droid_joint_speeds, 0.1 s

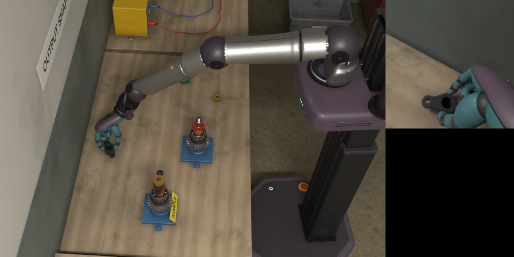R joints 9 101 -10 31 -104 -31 120, 764 -30 23, -2 37 -93, 100 3 -1, 17, tips 15 24 124, 15 67 125, 7 43 69, -10 40 62, -21 40 56. Torso joints 914. Base. Camera 576 1091 1536, -6 -62 -78, -100 7 2

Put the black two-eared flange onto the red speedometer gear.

[0.00, 0.00, 0.00, 0.00, 0.00, 0.00, 0.00, 0.98, 0.000, 0.000, 0.000, 0.000, 0.000, 0.000, 0.000, 0.000, -0.019, 0.001, 0.000, -0.016, 0.000, 0.000, 0.000, 0.000, 0.000, 0.000, 0.00]
